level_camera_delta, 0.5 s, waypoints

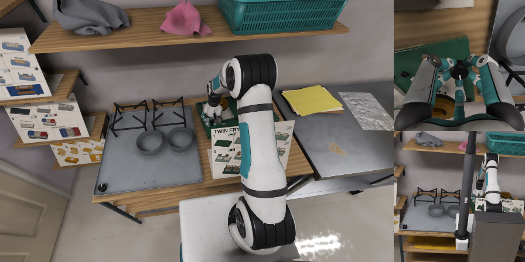R 89 774 640, -1 100 0, -66 0 75, 29, tips 0 -23 146, 23 -7 146, 13 18 146, -13 18 146, -22 -7 145. Base. Camera 896, 0 81 59, 100 0 0

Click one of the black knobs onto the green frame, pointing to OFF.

R590513506501498500485t499521488i471508482m481476480r519479483l524507486 B500500500
